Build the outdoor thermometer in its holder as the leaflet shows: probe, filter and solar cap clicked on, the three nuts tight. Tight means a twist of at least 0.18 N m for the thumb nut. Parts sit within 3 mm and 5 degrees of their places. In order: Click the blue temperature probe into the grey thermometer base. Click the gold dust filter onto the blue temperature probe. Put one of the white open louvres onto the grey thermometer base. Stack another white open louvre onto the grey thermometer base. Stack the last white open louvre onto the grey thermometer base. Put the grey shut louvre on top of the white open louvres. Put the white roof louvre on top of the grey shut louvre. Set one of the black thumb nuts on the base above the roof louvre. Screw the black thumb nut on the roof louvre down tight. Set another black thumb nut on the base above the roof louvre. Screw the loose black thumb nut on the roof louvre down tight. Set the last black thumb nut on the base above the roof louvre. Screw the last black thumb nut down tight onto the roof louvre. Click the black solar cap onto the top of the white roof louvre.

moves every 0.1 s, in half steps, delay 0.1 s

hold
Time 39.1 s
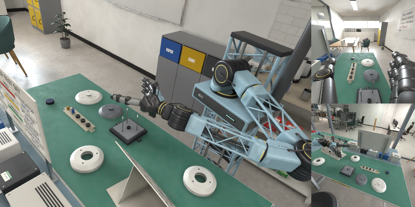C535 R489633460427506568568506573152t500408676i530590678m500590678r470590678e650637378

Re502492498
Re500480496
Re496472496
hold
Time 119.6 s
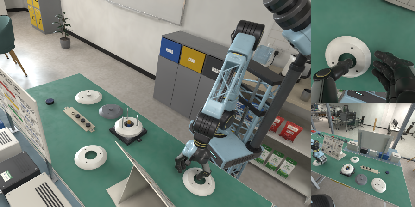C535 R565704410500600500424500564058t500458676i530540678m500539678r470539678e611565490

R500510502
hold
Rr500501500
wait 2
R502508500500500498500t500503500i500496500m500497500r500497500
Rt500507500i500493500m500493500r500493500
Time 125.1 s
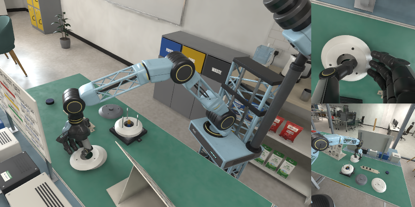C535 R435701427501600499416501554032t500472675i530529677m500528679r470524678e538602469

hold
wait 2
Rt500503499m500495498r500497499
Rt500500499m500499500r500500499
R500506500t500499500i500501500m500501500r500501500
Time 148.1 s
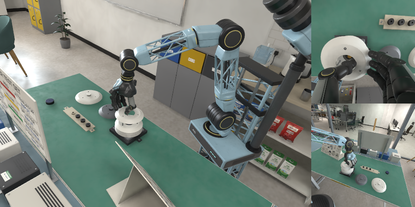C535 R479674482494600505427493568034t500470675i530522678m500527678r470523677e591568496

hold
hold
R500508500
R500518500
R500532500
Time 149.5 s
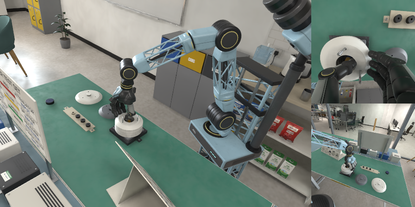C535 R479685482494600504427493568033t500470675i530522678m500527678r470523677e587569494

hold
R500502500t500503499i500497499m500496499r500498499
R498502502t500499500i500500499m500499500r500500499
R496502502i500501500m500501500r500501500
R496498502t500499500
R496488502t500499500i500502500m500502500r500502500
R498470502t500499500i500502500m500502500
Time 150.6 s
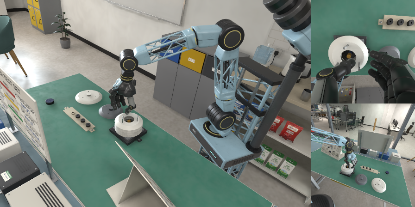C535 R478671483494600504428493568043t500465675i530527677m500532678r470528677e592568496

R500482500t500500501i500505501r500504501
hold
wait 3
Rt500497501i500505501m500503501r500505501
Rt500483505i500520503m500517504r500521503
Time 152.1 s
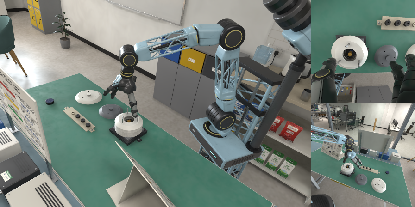C535 R478669483494600505427493568152t500408676i530622659m500590678r470625657e592568496

R498492502t500506500m500493500
R495488508500498502500t500509500m500490500
R489486519500496506500t500510499m500490499
R484488529499494510500t500509499m500490499
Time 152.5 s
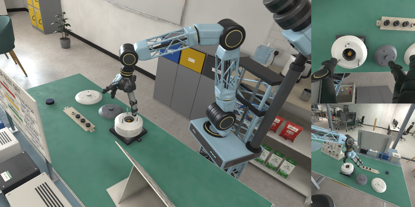C535 R477667484493600505427492568142t500416677i530624657m500581679r470625657e593568497

R479496540497490516500t500508499m500490499
R473504546498486520500t500507500m500490500
R472510550500482524500t500507500m500489500
R468514557502480522500t500507500m500489501
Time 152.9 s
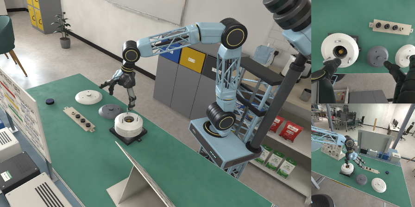C535 R472667493481598502423484561120t500425676i530624657m500569678r470625657e597567499

R464518561505478516500t500507499m500488500
R459532565509478507500t500503500m500489500
R457540563510478505500t500498501m500488500
R464538557510478499500m500489498
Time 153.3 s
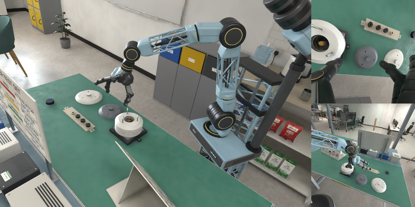C535 R463672506473596501415475547102t500429676i530624657m500555678r470625657e591568501

R470546548510478493500t500496500m500488492
R473554538507478485500m500489488
R478550530502482478500m500489485
R484548521500484474500t500502500m500493492
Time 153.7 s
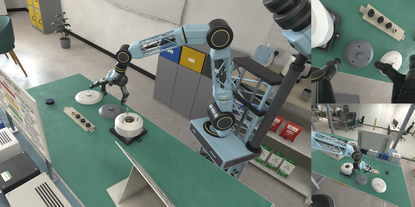C535 R458682515480598502407481530091t500424676i530624657m500539668r470625657e576573502

R487548513500486476500t500514500i500499501m500498501r500499501
R493544509500490480500t500511500i500501500m500501499r500499500
R496538504499494486500t500512500m500497497r500499500
R498530502499496492500t500510500m500498495r500501499
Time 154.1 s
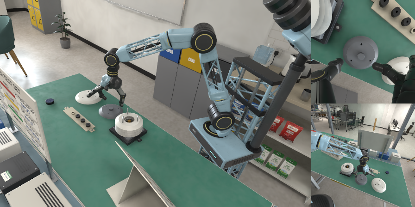C535 R455692518497600501402497521077t500434676i530625657m500535664r470623658e563579502

R500520500500498496500t500511500m500497498
R500512500t500512500m500499499
Rt500512498
Rt500511494
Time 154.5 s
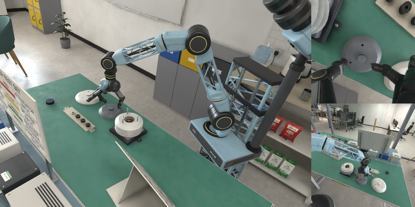C535 R455696518500600500402500520062t500446676i530625657m500532660r470625656e560580503

Rt500510490
Rt500509487
Rt500506489
Rt500504492
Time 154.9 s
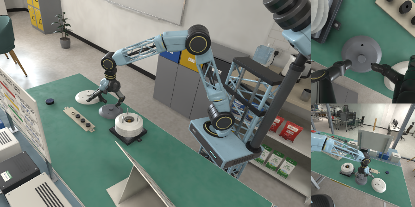C535 R455696518500600500402500520048t500460665i530625657m500532660r470625657e560580503

Rt500503495
Rt500503498
Rt500503500
Rt500500502i500498501m500496499r500498501
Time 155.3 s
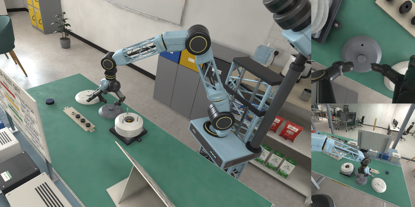C535 R455696518500600500402500520043t500465658i530625657m500532660r470625657e560580503

R500502500t500499500i500499500m500500501r500499500
R502510498500504500500t500499500m500499500
R506522494500506500500t500502499i500499501m500497499r500499501
R506534496t500500499i500501500m500501500r500501500
R502540498t500499500m500501500
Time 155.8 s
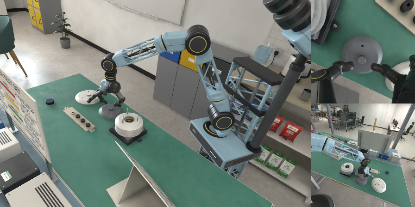C535 R456699518500600500403500523041t500465658i530624657m500529659r470623657e559581502

R500534500t500501500m500503501
R500522500t500502500e493506509
R502512500
hold
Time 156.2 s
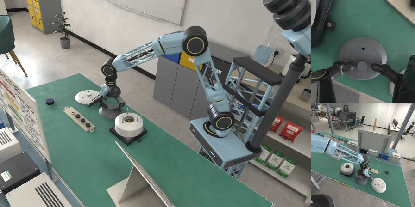C535 R456706518500600500403500523042t500465658i530625657m500531660r470625657e558582503

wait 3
Rt500504500m500497500
R500504500t500508500m500493500
Rt500511500m500490500
Rt500511501m500489501
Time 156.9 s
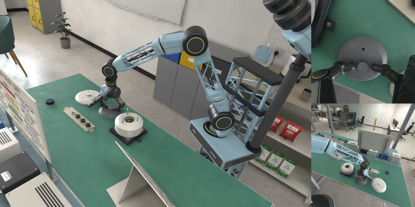C535 R456706518500600500403500523034t500470657i530625657m500527659r470625657e558582503

R500504500t500509501m500490501
Rt500496500m500500499
Rt500498498i500497503m500496497r500497503
R498506500t500501496i500493506m500492494r500493506
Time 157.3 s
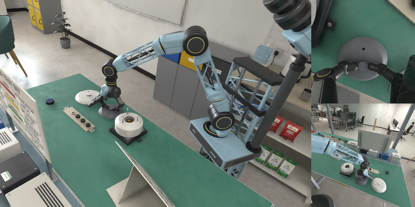C535 R456706518500600500403500523024t500474658i530625657m500522660r470625657e558582503

R500492500t500503498i500491507r500493506
R500476498t500507498i500492506m500490496r500492506
R502448498500504500500i500492506r500492506
R506424496500508498500i500492505r500492506
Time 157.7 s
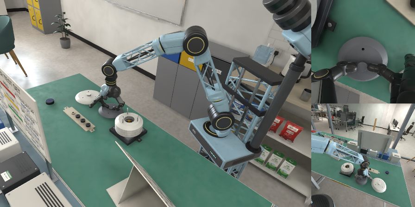C535 R456702517500600500403500523023t500474656i530615665m500520658r470616664e560581503

R511400485500516500500t500507498i500492505m500490496r500492505
R518388473500524500500i500492505m500489496r500492505
R533390455500526500500i500492505r500494504
R545404438500528498500i500492505r500493504
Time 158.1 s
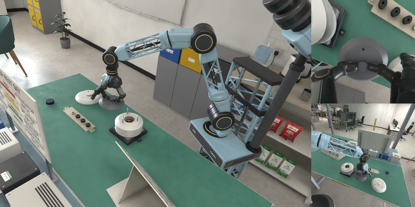C535 R459680513499600500407499537022t500475657i530606671m500520659r470606671e571575501

R556426420500528498500
R565448407500528498500r500498501
R571468398498526498500r500498501
R571480398498526498500
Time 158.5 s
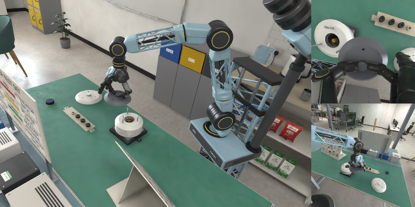C535 R472666495500600500417499556022t500475657i530599675m500520659r470601674e587569497

R565496407500522498500
R556510420500516498500
R536520447500510498500
R518524475r500498501
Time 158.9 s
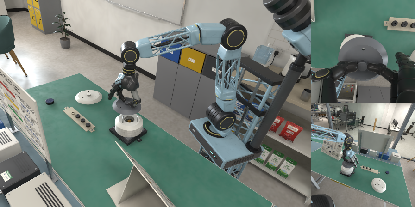C535 R485666476500600500426500567022t500475657i530599675m500520659r470600675e596567496

R505516492
hold
R500498502498500500500
hold
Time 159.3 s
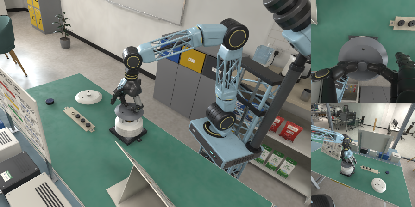C535 R487669474500600500427500568022t500475657i530599675m500520659r470598675e596567496

R500500500
hold
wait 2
R500500500
R500502500498500498500
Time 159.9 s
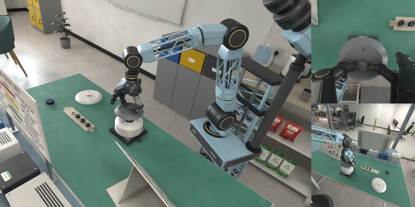C535 R487669474500600500427500568022t500475657i530599675m500520659r470598675e596567496

R500506500496500498500
R500508502
R502510502
R500510500
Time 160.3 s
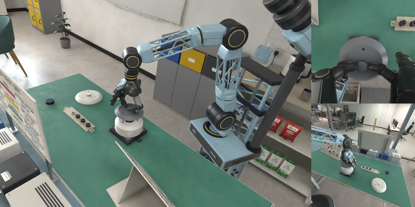C535 R487670475501600498427502568022t500475657i530599675m500520659r470598675e595567496

R500510500
R500510500
R500500500
R500498500
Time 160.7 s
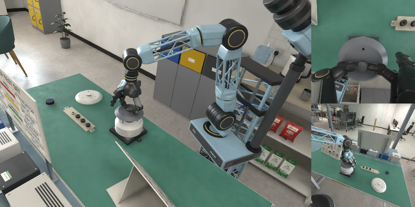C535 R486671474501600498427502568022t500475657i530599675m500520659r470598675e595568496

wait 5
R502502500
R502504500
R500506500
R500510500
R500500500
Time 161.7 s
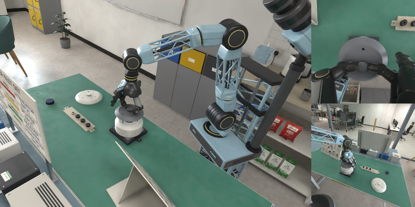C535 R487672474501600498427502568022t500475657i530599675m500520659r470598675e595568496

R500498500
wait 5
R500502500
R500504500
hold
hold
hold
R500502500
R500500500
R498500500
R500498500
R502498502
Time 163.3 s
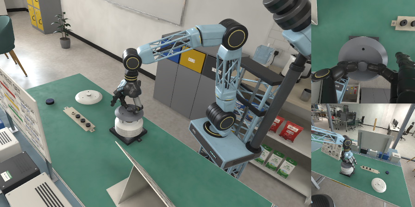C535 R486671474501600498427502568022t500475657i530599675m500520659r470598675e595568496

R502500502
R500504502
hold
R500504500
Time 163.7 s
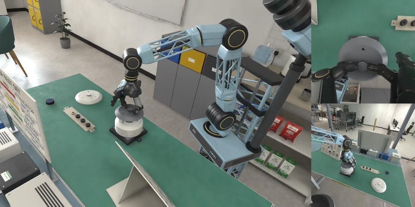C535 R487672475501600498427502568022t500475657i530599675m500520659r470598675e595568496

R500504500
R500504500
R500504500
R500504500
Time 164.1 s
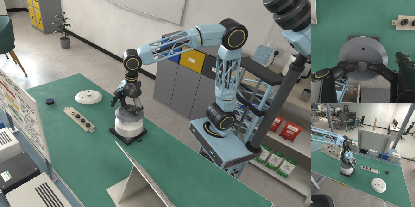C535 R487673475501600498427502568022t500475657i530599675m500520659r470598675e595568496

R500504500
R500504500
R500504500
R500504500
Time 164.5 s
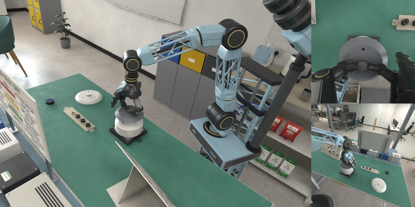C535 R487674475501600498427502568022t500475657i530599675m500520659r470598675e594568496

R500504500
R500504500
R500504500
R500504500
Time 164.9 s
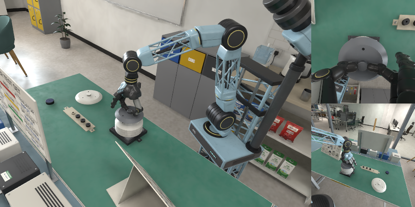C535 R487675475501600498427502568022t500475657i530599675m500520659r470598675e594568496

R500504500
R500504500
R500504500
R500506500
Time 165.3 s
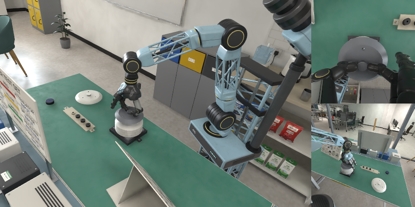C535 R487676475501600498427502568022t500475657i530599675m500520659r470598675e594568496

hold
R500504500
R500504500
R500504500
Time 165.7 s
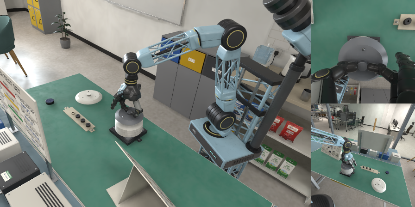C535 R487677475501600498427502568022t500475657i530599675m500520659r470598675e593568495

R500504500
R500504500
R500504500
R500504500
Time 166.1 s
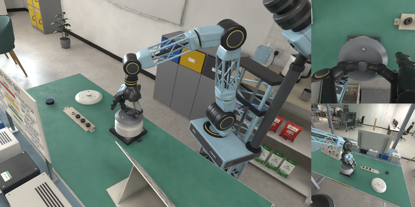C535 R487678475501600498427502568022t500475657i530599675m500520659r470598675e593568495

R500504500
R500504500
R500504502
R500504500
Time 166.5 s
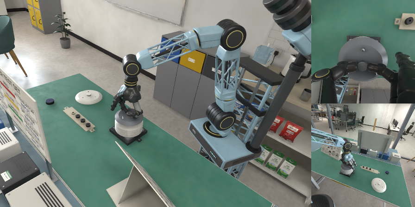C535 R487679475501600498427502568022t500475657i530599675m500520659r470598675e593568495

R500504500
R500504500
R500504500
R500504500
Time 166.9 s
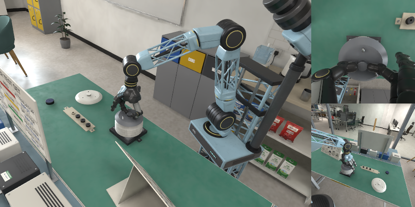C535 R487680475501600498427502568022t500475657i530599675m500520659r470598675e592568495

R500504500
R500504500
R500504500
R500504500
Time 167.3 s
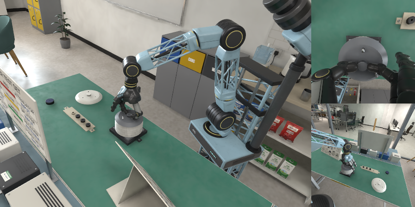C535 R487681475501600498427502568022t500475657i530599675m500520659r470598675e592568495

R500504500
R500504500
R500506500
hold
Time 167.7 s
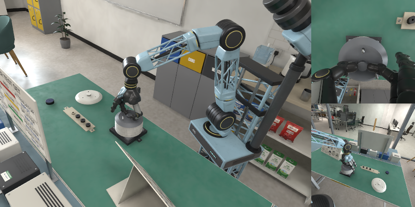C535 R487682475501600498427502568022t500475657i530599675m500520659r470598675e592568495

R500504500
R500504500
R500506500
hold
R500506500
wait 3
R500504500
R500500500
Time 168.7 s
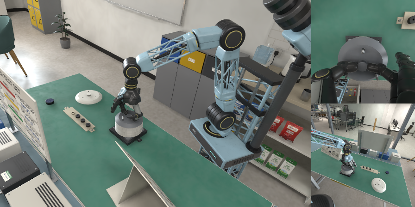C535 R487682475501600498427502568023t500474657i530599675m500521659r470598675e591568495

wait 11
Rt500504498m500495498
Rt500501500m500499500
Rt500499500m500501500
Rt500499500
Rt500499500m500501500
Rt500498500m500501500
Rt500494500i500502499m500505500r500502499
Rt500490502i500513492m500511500r500514492
Rt500492501i500515491m500513501r500520487
Rt500497501i500515490m500511501r500518487
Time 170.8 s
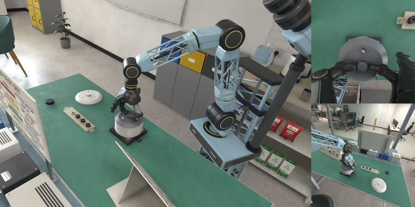C535 R487682475501600498427502568037t500467658i530605672m500528659r470606671e591568495

Rt500496502i500516487m500504501r500515488
Rt500500501i500508493m500494499r500506495
Rt500504500i500498501m500488497r500495504
Rt500506499i500492506m500487496
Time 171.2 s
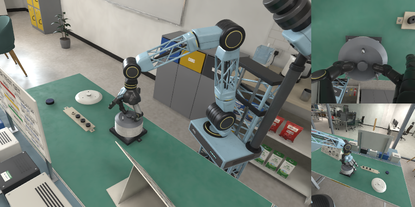C535 R487682475501600498427502568042t500465658i530621660m500530659r470622659e591568495

R500494500t500506498i500492506r500492506
R500480500t500499500i500508493m500508504r500508493
R494460506500500502500i500510492m500510504
R483440517500500504500
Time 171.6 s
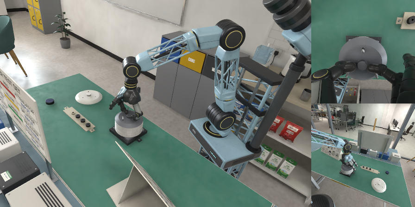C535 R487679475501600498427502568033t500469658i530618662m500525658r470618662e593568495

R469442534499500514500i500504497m500504501r500504497
R452466556496500528500
R443488567497500540500
R443498565499500546500
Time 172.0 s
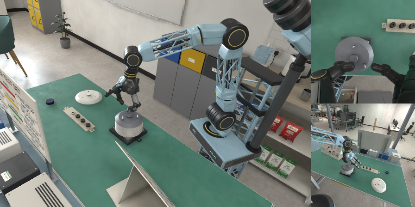C535 R478670484486599496427492568041t500466658i530625657m500531660r470625656e599567499

R448504560502500548500
R448506560504502550500
R441508567505502546500
R430508576507502536500
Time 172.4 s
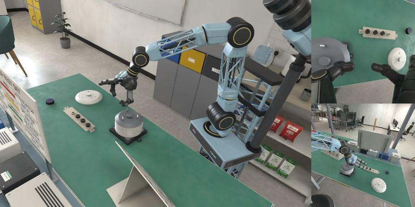C535 R465670497454589498434467568042t500466658i530624657m500531660r470625657e605566502

R420512584510502523500
R415516591509502513500
R413518591509502507500
R411520591510502503500
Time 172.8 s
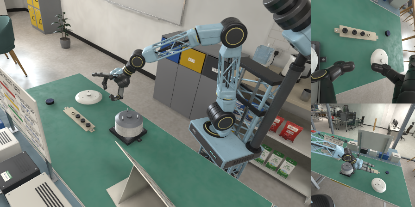C535 R448673516442581503440454566042t500466658i530624657m500531660r470625657e590568502

R416520585508502493500
R426522576502502480500
R433524565500502470500
R444522552499500466500e392554526
